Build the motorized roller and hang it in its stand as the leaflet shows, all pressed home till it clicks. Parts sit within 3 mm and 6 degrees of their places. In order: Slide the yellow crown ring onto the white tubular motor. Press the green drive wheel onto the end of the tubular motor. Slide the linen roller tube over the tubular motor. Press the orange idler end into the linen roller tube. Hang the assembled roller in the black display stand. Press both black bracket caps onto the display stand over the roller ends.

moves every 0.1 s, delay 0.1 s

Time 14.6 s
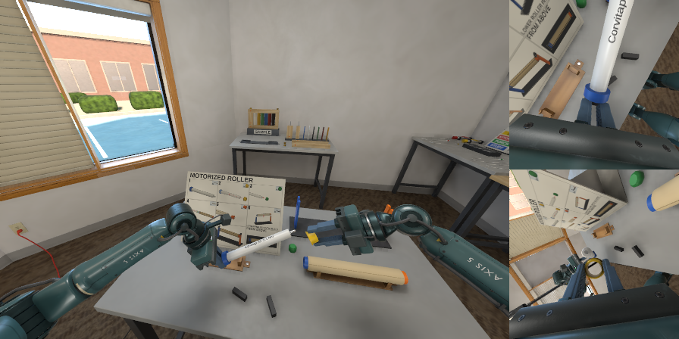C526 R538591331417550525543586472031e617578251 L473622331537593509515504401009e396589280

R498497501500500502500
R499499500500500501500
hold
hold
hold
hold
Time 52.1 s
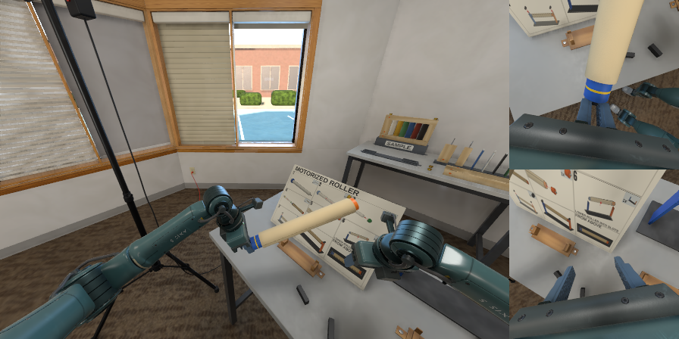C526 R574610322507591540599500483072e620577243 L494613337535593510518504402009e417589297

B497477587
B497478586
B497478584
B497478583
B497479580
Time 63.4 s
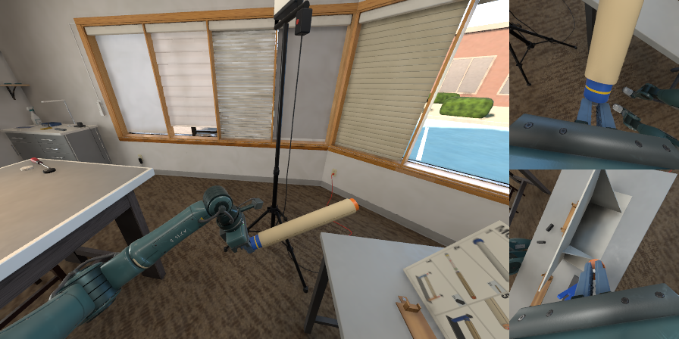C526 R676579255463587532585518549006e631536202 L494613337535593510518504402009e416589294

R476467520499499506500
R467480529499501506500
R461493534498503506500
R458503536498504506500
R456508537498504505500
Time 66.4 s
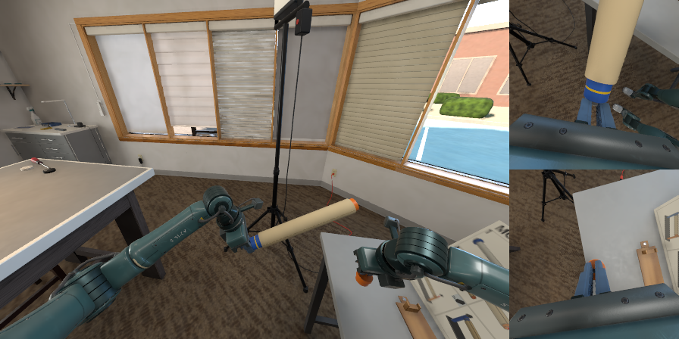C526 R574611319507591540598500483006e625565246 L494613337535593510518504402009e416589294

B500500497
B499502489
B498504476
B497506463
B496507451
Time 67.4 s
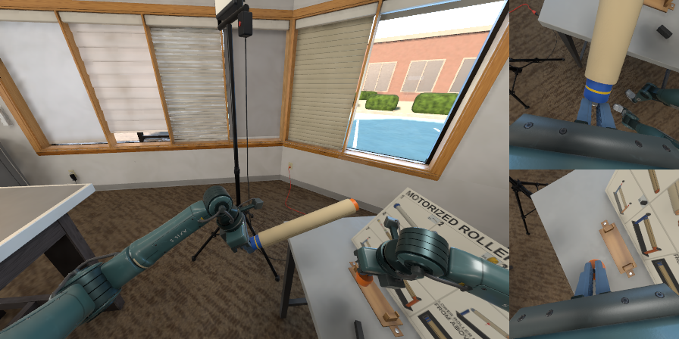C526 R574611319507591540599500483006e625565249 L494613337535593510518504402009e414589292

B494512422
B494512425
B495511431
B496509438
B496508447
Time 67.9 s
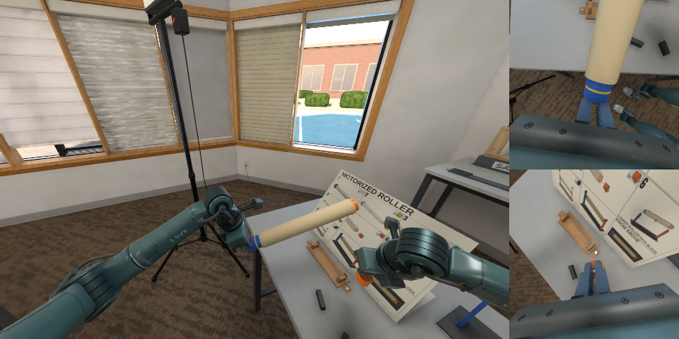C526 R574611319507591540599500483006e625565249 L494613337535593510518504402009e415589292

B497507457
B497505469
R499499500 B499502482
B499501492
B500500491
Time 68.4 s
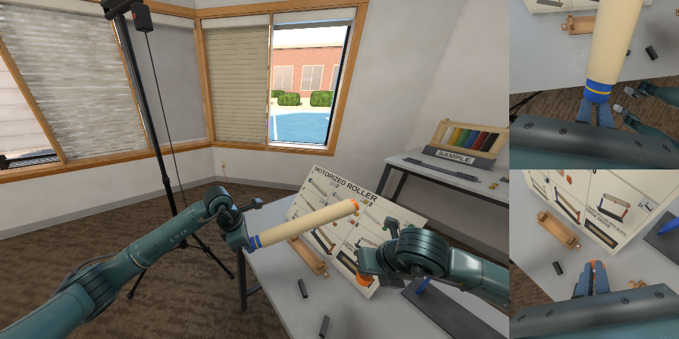C526 R574611319507591540599500483006e625565246 L494613337535593510518504402009e416589294

B500499480
B500499465
B499499453
B498498443
B498498434
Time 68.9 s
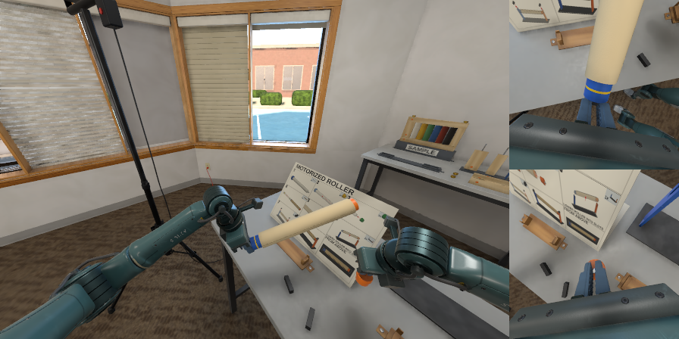C526 R574611319507591540599500483006e624565248 L494613337535593510518504402009e414589292

B498498428
B499498424
B499498422
B498498422
B498498425
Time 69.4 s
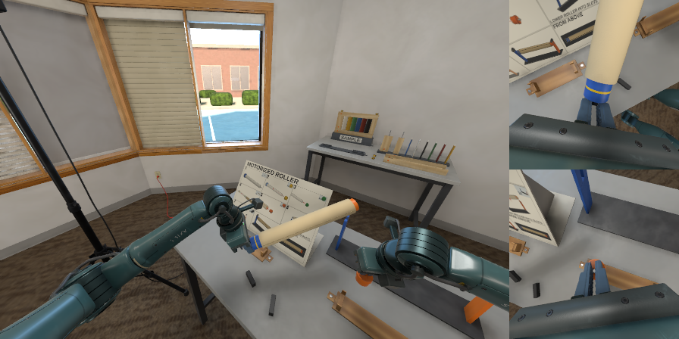C526 R574611319507591540599500483006e624565249 L494613337535593510518504402009e414589291

B499498430
B499499438
L500498500501500498500 B499499447
B499499457
B499499469
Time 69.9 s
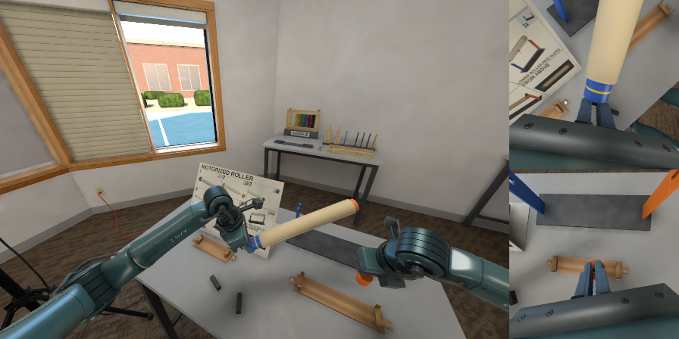C526 R574611319507591540599500483006e625565248 L494613337534593510518504402009e415589293

B500499482
hold
hold
hold
hold
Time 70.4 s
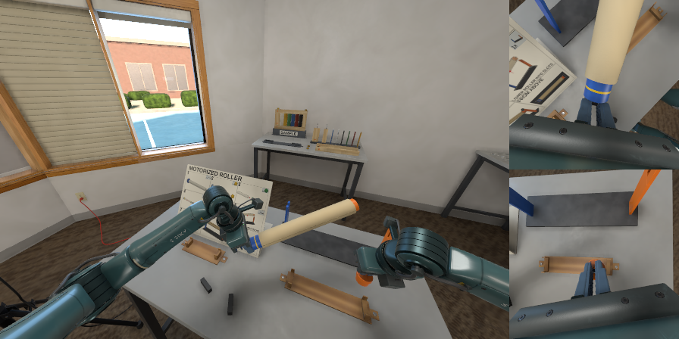C526 R574611319507591540599500483006e625565246 L494613337535593511518504402009e416589294

hold
R499498501500500503500 L494500499
R497495503500499506500 L487503498
R494491504500498511500 L476506496
R492488506500497515500 L467509494500500497500
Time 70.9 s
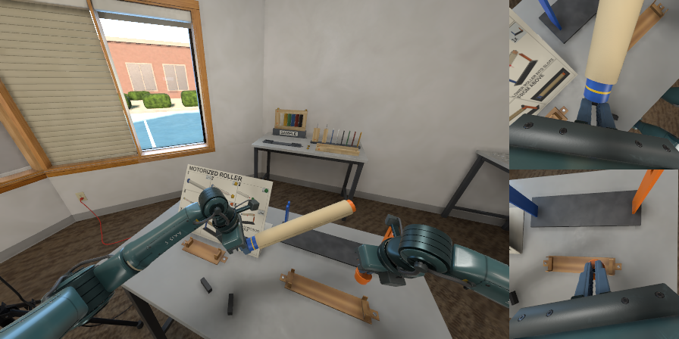C526 R573610320501592540599506484006e626564245 L490614337535593511518505402009e413589292

R492485508500496518500 L461511493500501497500
R491484509500496519500 L459512492500501497500
R491484509499496519500 L463510493
R491484508499496519500 L470508495
R492483508500497519500 L479505496
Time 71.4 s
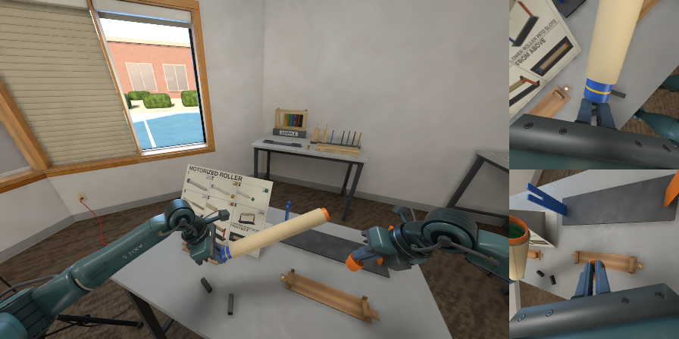C526 R568602324468587538592538490006e628562241 L470620333537592510517504401009e396588281

R492483508500497519500 L486503497501500498500
R492482508500496519500 L492501498
R491483508500496519500 L496500500500500498500
R492483508500496519500
R492482509499496519500 L500499500
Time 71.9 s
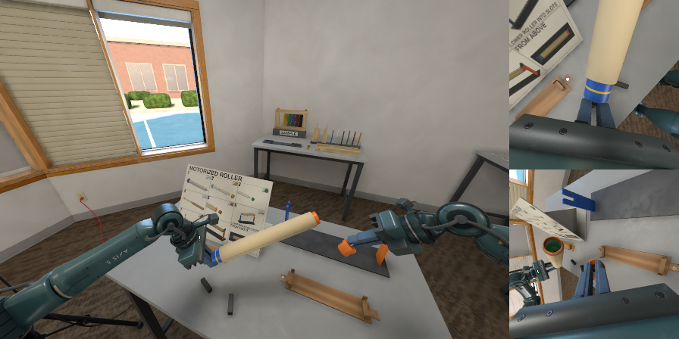C526 R564593328438570535574567496006e628563240 L465622332538592510517504401009e390586276

R492481508499496519500
R492481508500497519500 L500499500
R494483507500497517500
R495485506500497515500
R496489504500498511500
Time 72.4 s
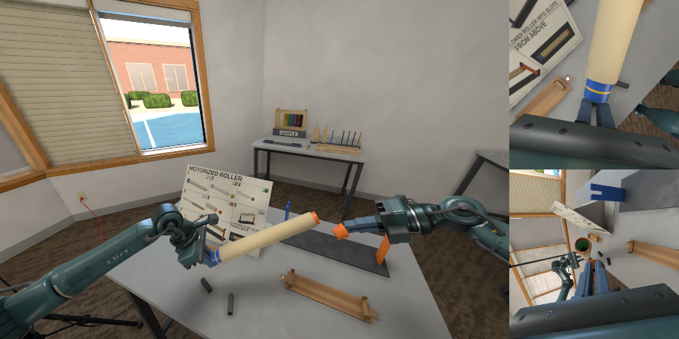C526 R560583333416546530548588500006e625568244 L464622332537592510517504401009e390586276

R497493503500498508500
R498495502500499505500
hold
R500499500500500501500
hold
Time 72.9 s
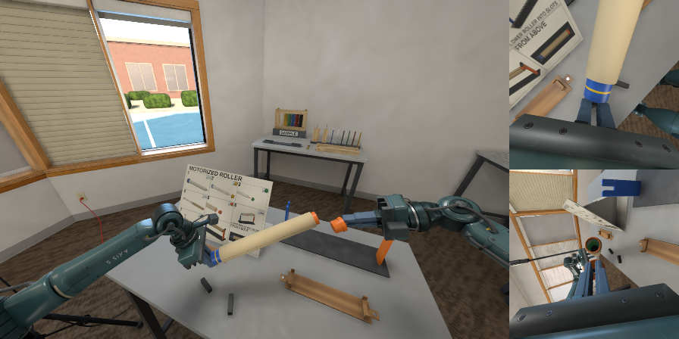C526 R559580334411536528538592501006e623571246 L464622332537592510517504401009e390586276

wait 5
L501498500
hold
hold
hold
R498500505
R496502511
R493503518499500501500
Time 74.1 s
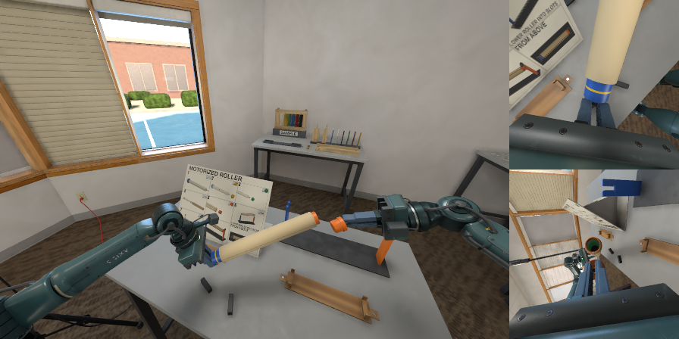C526 R559580335411536528538593501006e622571246 L465622332537592510517504401009e390586276

R492504523
R492504523
R492504519500501501500
R491504512
R491504506
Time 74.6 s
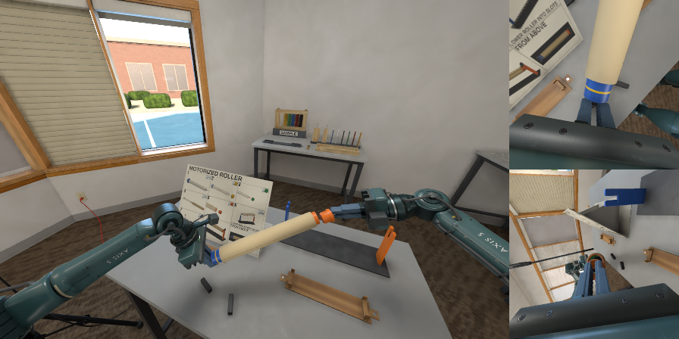C526 R555582345410535528536593500006e616574256 L465622332537592510517504401009e390586276

R491503501
R492502499
R494502498
R497501499
hold
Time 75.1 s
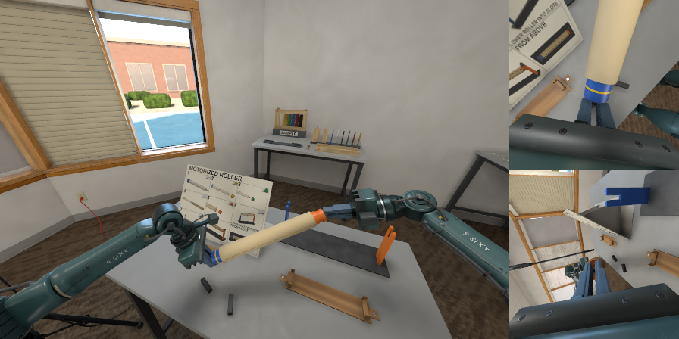C526 R551584347410534528536593500006e615575258 L465622332537592510517504401009e390586276

R499500500
hold
hold
R497501499
R494502498
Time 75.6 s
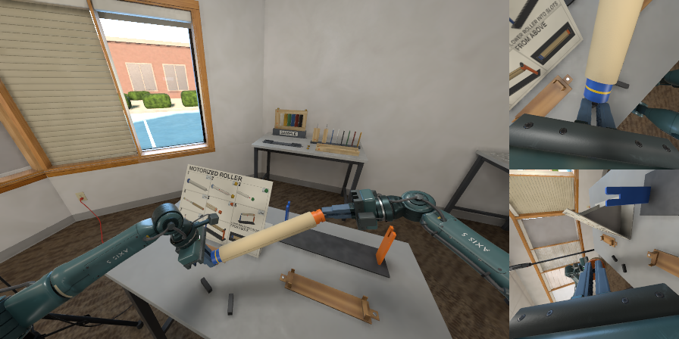C526 R550584347410534528536593500006e615575258 L465622332537592510517504401009e390586276

R492503498
R492503499500499500500
R491503500 L503497500
R490504500 L506496501501500497500
R488504499 L509495501
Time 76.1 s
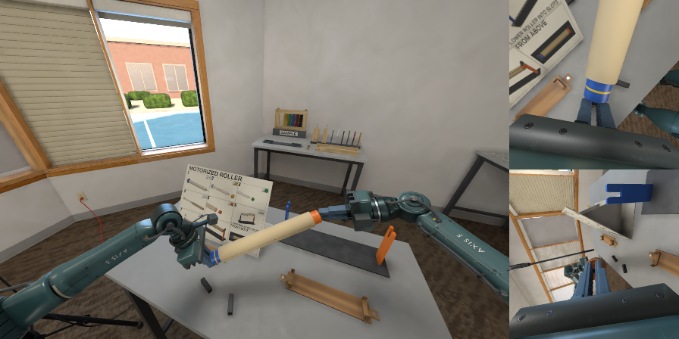C526 R548585347411535528536593500006e614576258 L464622332537592510517504402009e390585276

R486505498 L512494501501501496500
R484506497 L513493501
R483507496 L514492501501501495500
hold
hold
hold
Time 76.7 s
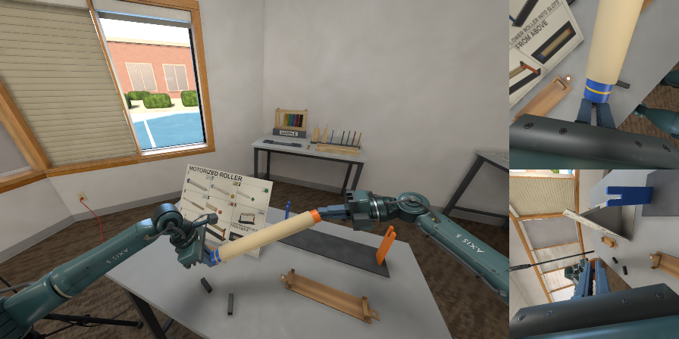C526 R548585347411534530536593500006e614576258 L464622332538592510517503402009e390586276

R486505496 L512493500
R490504497499498500500 L509494500501501496500
R494502498499499500500 L506495500501500497500
R499501499 L503497501
R502500500500500500500 L501498501501500498500
R504499501 L500499501
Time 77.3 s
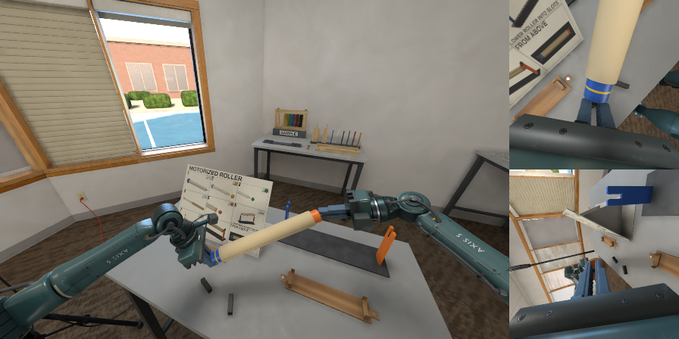C526 R548585347411534529536593500006e614576259 L464622332538592510517503402009e390586276

L499499500
hold
L498499500500500498500
hold
R503499500500501499528
R501499500500500500500
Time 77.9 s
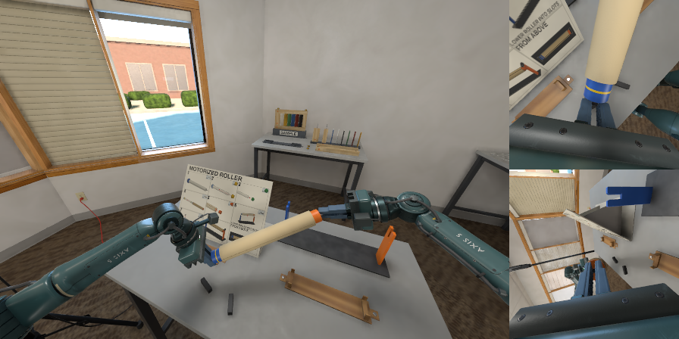C526 R548585347411534529536593500006e614576259 L464622333538592510517503402009e390586276

R499500499
hold
R499500499
hold
R500500500
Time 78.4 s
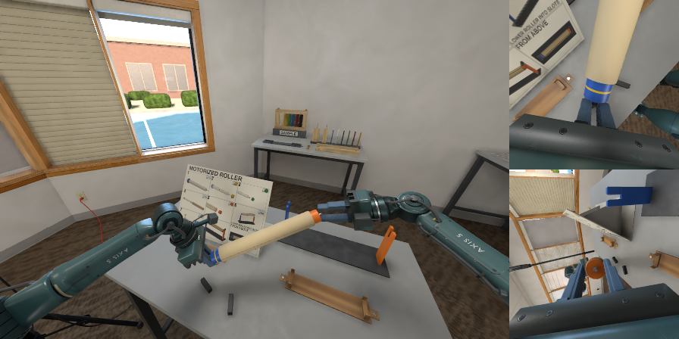C526 R548585347411534529536593500034e614576258 L464622333538592510517503402009e390586276

R501500500500500500540 L501498499
R505498498500500499500 L502497499501501498500
R509496495501499498500 L503495499502503500500
R508496493503497496500 L506493499504507503500
R503498491506494493500 L508491498505509505500
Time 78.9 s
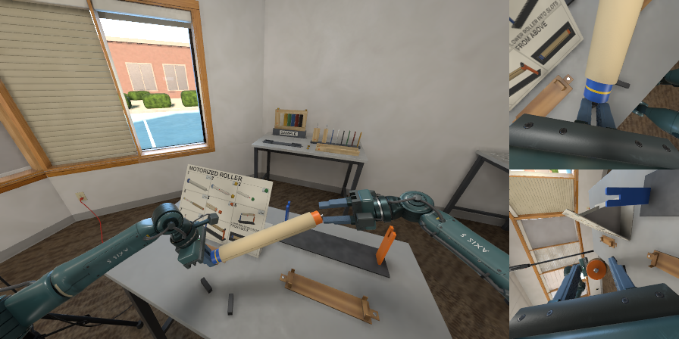C526 R550584346411535529537593500056e615575258 L464622332537593510515505401009e391585276

R497501489508492490500 L509489497506511506500
R492503489510491489500 L509488497506511507500
R489504489510490488500 L509490498505510506500
R488505489510490487500 L508492498504508504500
R488504489511490487500 L505493498503506501500
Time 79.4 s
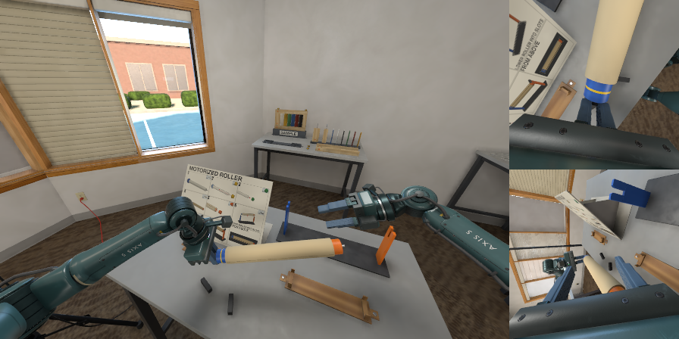C526 R548585341415547523551584520074e616573258 L468617331523596513495515401009e396584284

R488505489511490487500 L504494499502504500500
R488504489511490488500
R488504490511489488500 L502498500500501499500
R488505490510489487500
R487504491510490487500
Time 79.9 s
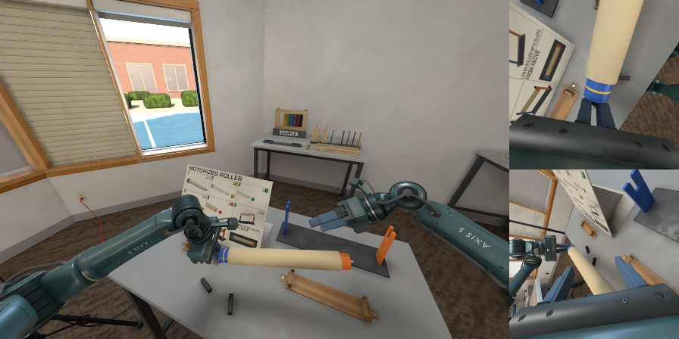C526 R542587336424562519563563546074e616570260 L470616331520597515487518402009e397584286

R487504490511490487500
R488504490511490488500
R489504490510490488500
R489504491510490487500
R488504491511490487500
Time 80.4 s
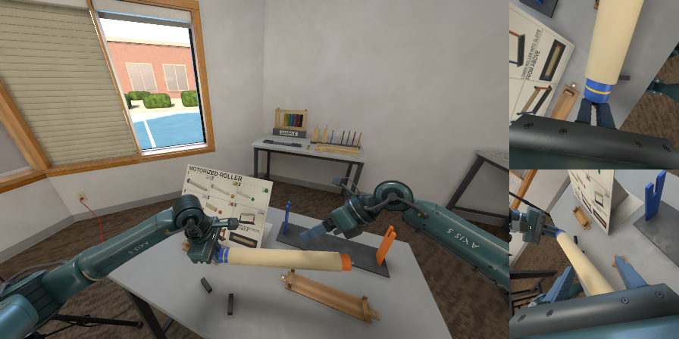C526 R535590331437575519564537567074e615568263 L470616331519597515487518402009e398584286

R488504491511490488500
R488503491511490488500
R489504491510490487500
R488503491511490487500
R488503491511490487500
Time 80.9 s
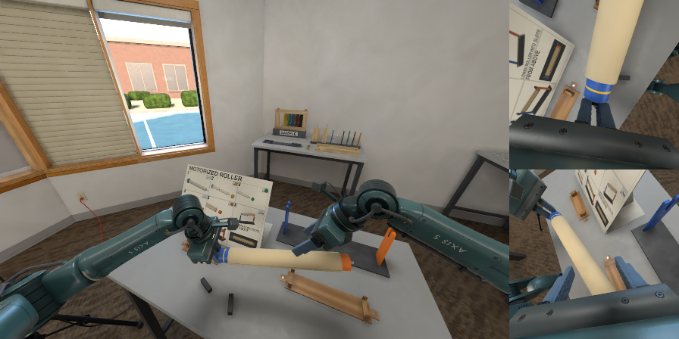C526 R529592326452584524555508583074e612565268 L470616331519597515487518402009e397584286

R489503491511489487500
R489503492510489488500
R488503492510490488500
R488503491510490487500
R488503491511490487500
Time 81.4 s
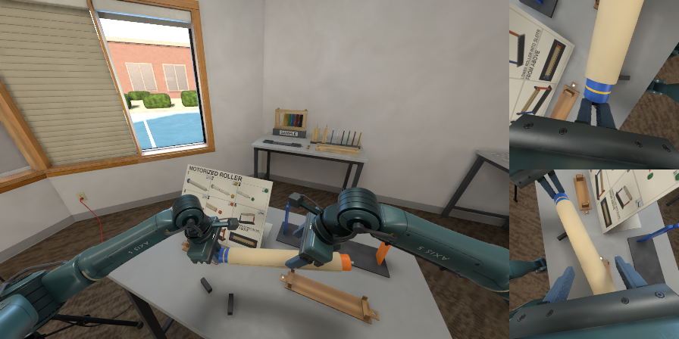C526 R523594322467588534537479591074e608564274 L470616331519597515487518402009e397584286

R489502492511490488500
R490502493510491489500
R491501494508492490500
R492501495506494492500
R494501497504496495500
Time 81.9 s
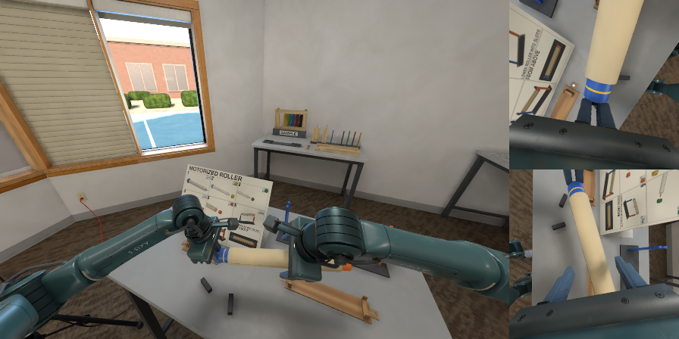C526 R517595318479587545514457589074e601562280 L470616331519597515487518402009e398584286

R497501498502498497500
R499500499501499499500
hold
hold
R499506503501500499500
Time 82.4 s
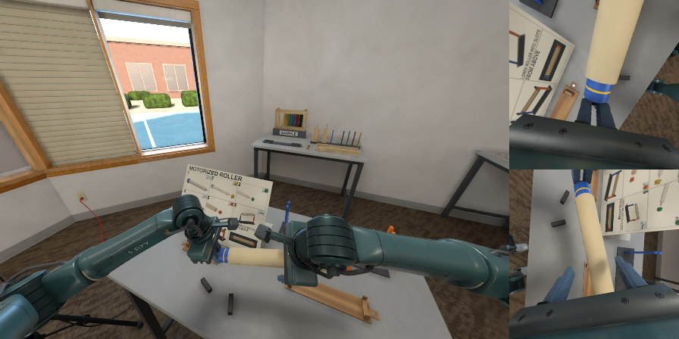C526 R515595317482586548508452588074e599561282 L470616331519597515487518402009e398584286

R498511508
R496517513
R495521515501500500500
R495523515e495507501
R496521513
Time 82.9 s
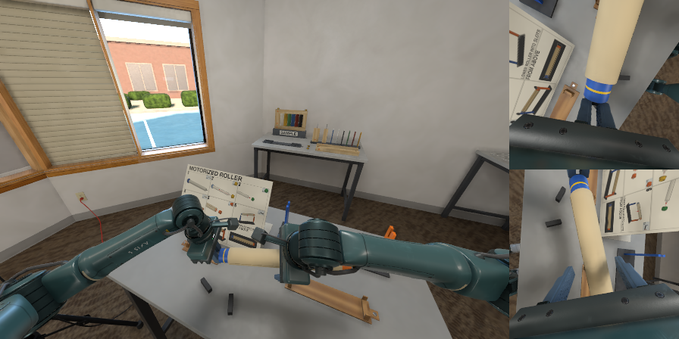C526 R514602322483585549508451587074e597564282 L470616331519597515487518402009e398584286

R497515509
R497510505
R498505503
hold
hold
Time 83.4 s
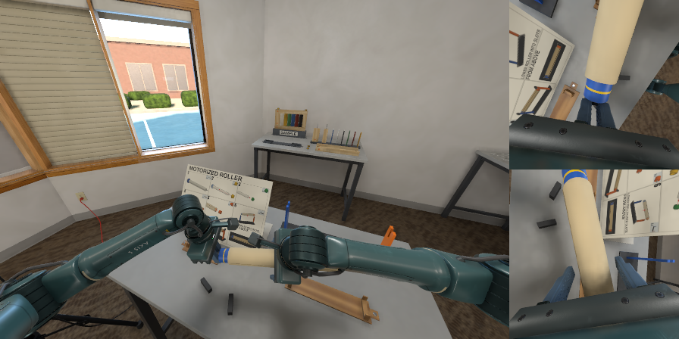C526 R512609327483585550508451587074e595567283 L470616331519597515487518402009e397584286

R501499499500500500460
R501499499500500500460
R500499500500500500460
R500500500500500500460
R500500500501500500460
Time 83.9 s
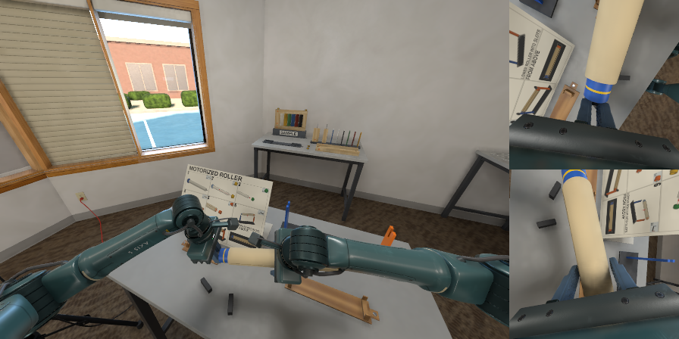C526 R512609327483585550508451587051e595567282 L470616331519597515487518402009e397584286

R500500500500500500460
R500500499500500500490
R500500500500500500490
R500500500500500500490
hold
hold
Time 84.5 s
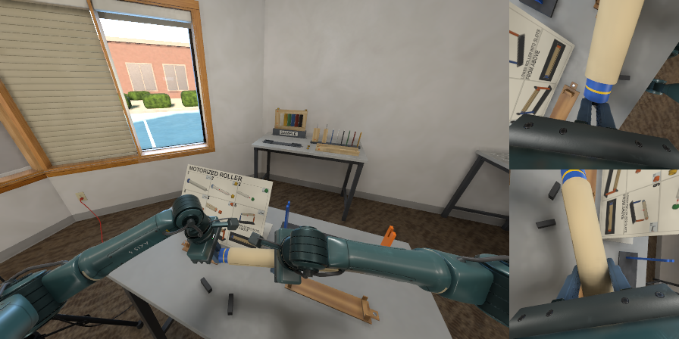C526 R512609327483585550508451587044e595567282 L470616331519597515487518402009e398584286

hold
hold
L501500499500500500524
hold
L501500499
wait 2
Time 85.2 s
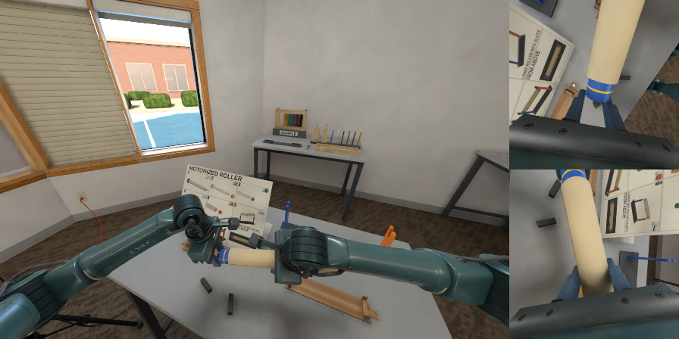C526 R513610327483585549507451587044e595567282 L470615331519597515487518402033e398583286

R499498500
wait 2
R505497505500501501500 L496498499
R513495512500502502500 L492494499
R526493522499503503500 L486490500
R535493529498504503500 L484487500
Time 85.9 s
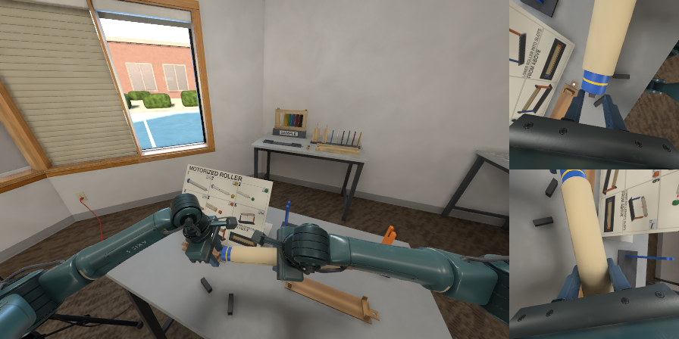C526 R515609329483585550509451587044e597566281 L469614331519597515487518402033e396583286

R542492534497505503500 L485489500
R544490535497506504500 L489492500
R544489536498506504500 L494496500
R544490536498506504500 L497498500
R544491536498506504500
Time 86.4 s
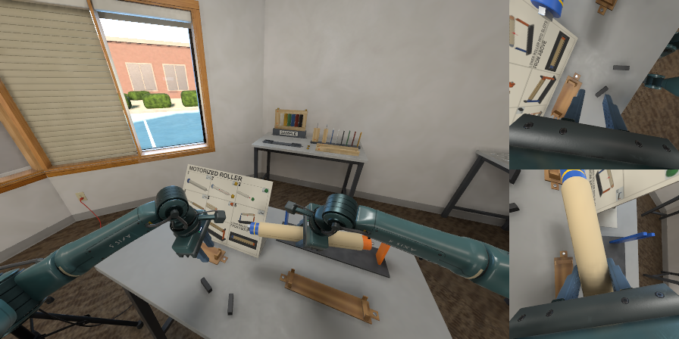C526 R536605346481587547520457588044e607561275 L462609331520597515487518402033e392579284

R545491536498506503500
R543492535498505503500
R541493534498505503500
R538496531498505503500
R533500527498505503500
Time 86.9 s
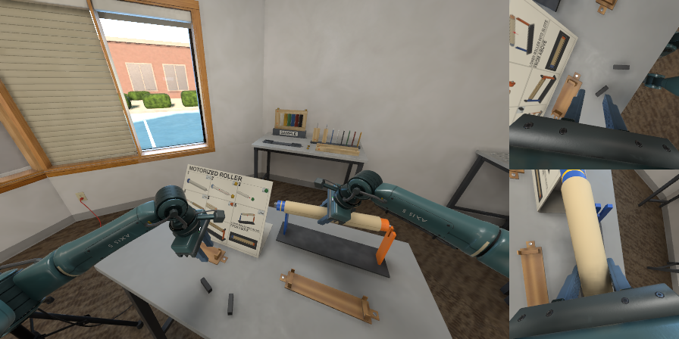C526 R559602365480588544531463588044e608558275 L462609331519597515487518402033e391579284

R524505519
R514508511500502501500
R506507504
R502504501
hold
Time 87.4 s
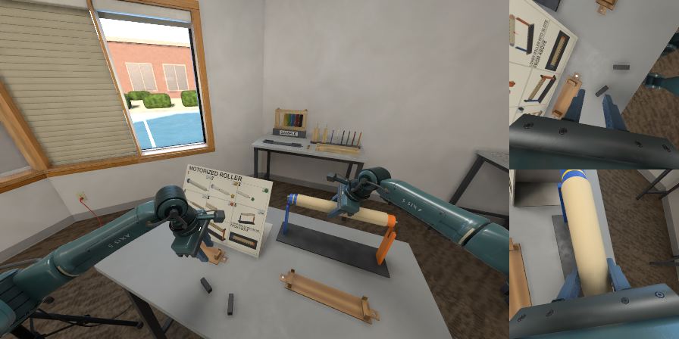C526 R571605374479588543536466587044e604559278 L462609331519597515487518402033e391579284

R499500499
hold
hold
hold
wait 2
L499500499
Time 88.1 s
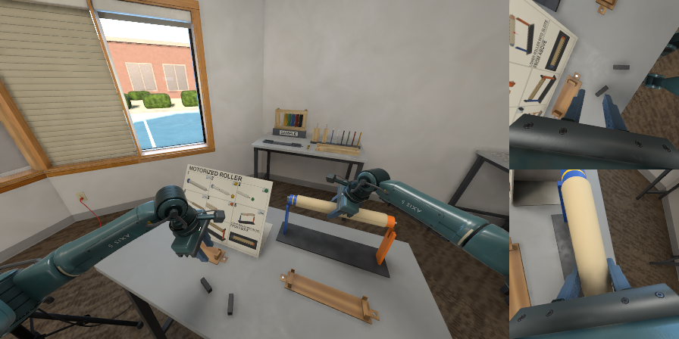C526 R570605374479588543536466587044e604559278 L462609331519597515487518402033e391579284

hold
hold
hold
R501500497500500501500
R501502495500500502500
R501505496
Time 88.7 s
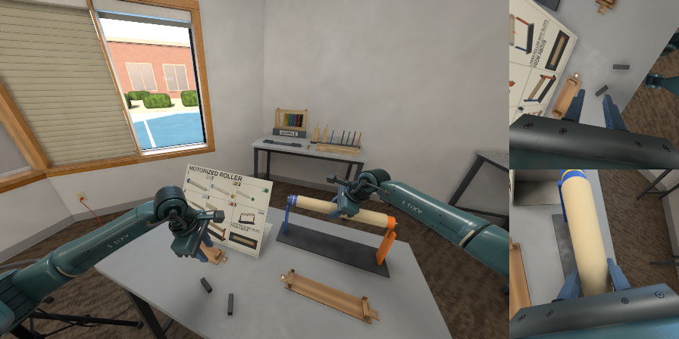C526 R571606373479588543536466587044e604559278 L462609331519597515487518402033e391579283

R500506498
R500508499
R500508499
R500506500
R500503500
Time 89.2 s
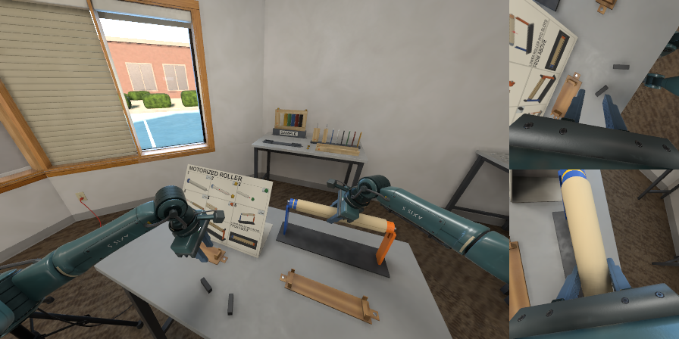C526 R571610372478588543537467587044e605561277 L462609331519597515487518402033e391579283

hold
hold
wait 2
R500503500
R500507500
R500511499
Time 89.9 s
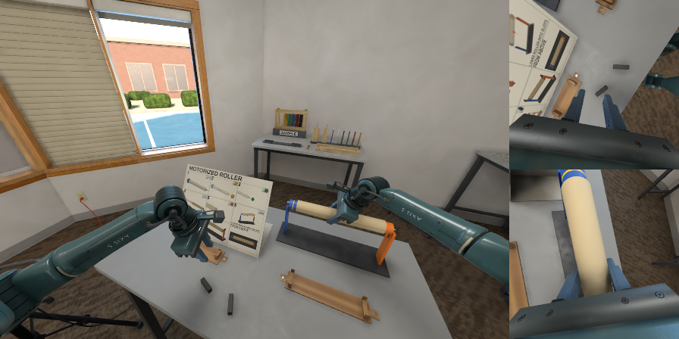C526 R571612372478588543537467587044e605562277 L462609331519597515487518402033e391579284

R500511500
R500513500
R500512500
R500510500
R501508500
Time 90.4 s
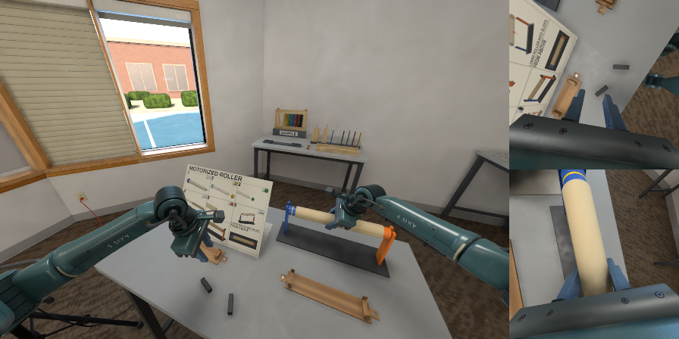C526 R571618372478588543537467587044e604565277 L462609331519597515487518402033e391579284

hold
R501502500
hold
hold
R500501500499500499528
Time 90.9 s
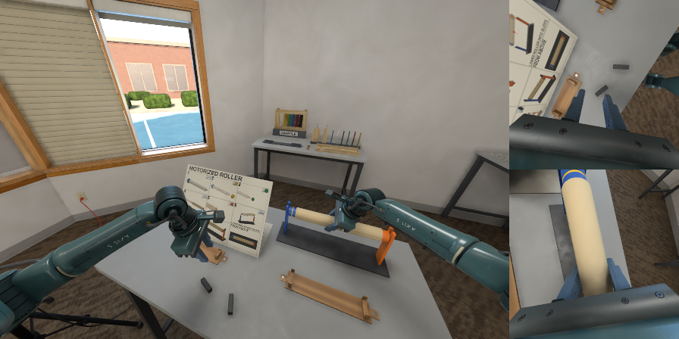C526 R571620372477587543537466587044e604566277 L462609331519597515487518402033e391579284

R500499500500500500500
hold
hold
hold
hold
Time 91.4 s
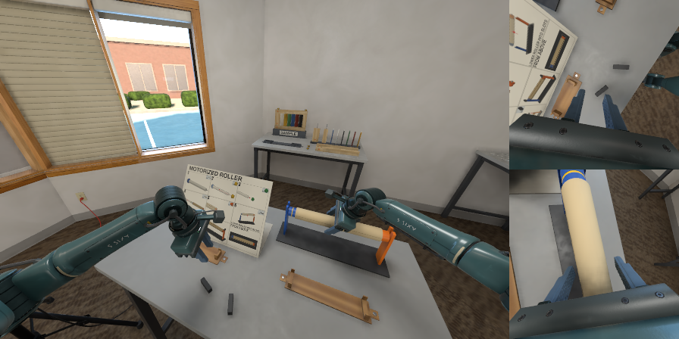C526 R571620372477587544537466587072e604566276 L462609331519597515487518402033e391579284

hold
hold
R501494497 L499502500499502499508e501503498
R503487493 L499504500497504497500
R506479490 L498509500495508495500
R506476487 L496512501493511492500
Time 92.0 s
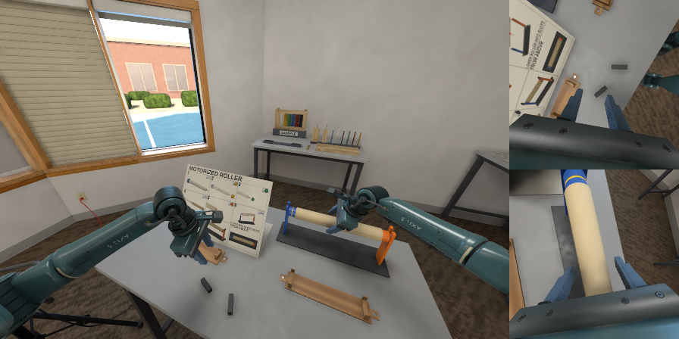C526 R572617370478587544537466587072e605565275 L462611331523597511484515403041e391580283

R499480485499502501500 L496514500492512490500
R489487483499505502470 L496514500491513490500
R475495479498509503500 L495514500491514490500
R465502476498512504500 L495514500491514490500
R457507474498514505500 L495514499491513490500
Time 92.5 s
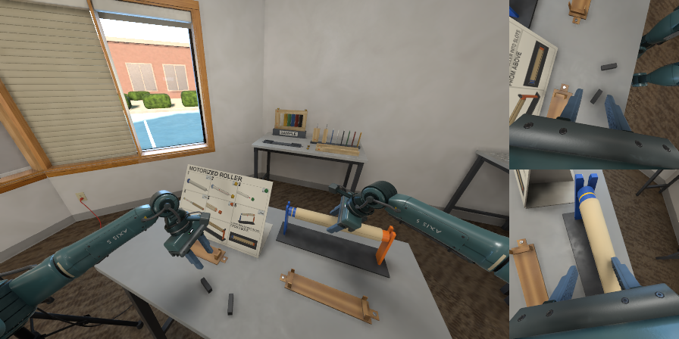C526 R566609361479587544546469583057e611562270 L459618331540591489463505407041e390581280

R455509474497515505500 L495514499491513490500
R454510474497516505500 L495514499492513490500
R453510474497516505500 L495514500492514490500
R453510474497516505500 L494515500491513490500
R454511474497516505500 L495516499492512491500
